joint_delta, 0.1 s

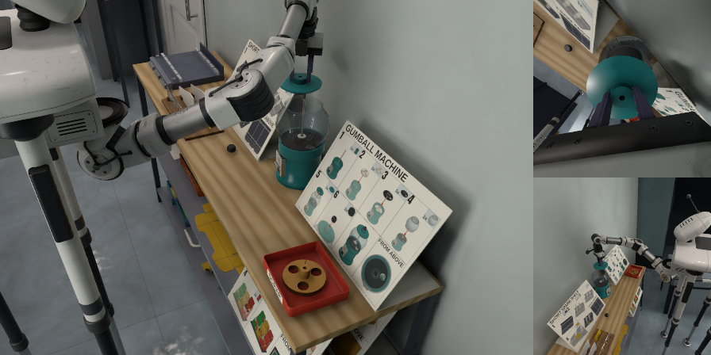R joints 31 112 -77 73 -71 109 -9, 792 88 355, -1 0 -100, 83 -55 -1, 37. Torso joints 680. Camera 197 -964 909, 34 72 -60, 91 -42 0

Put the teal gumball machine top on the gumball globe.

R476493482466482491487463
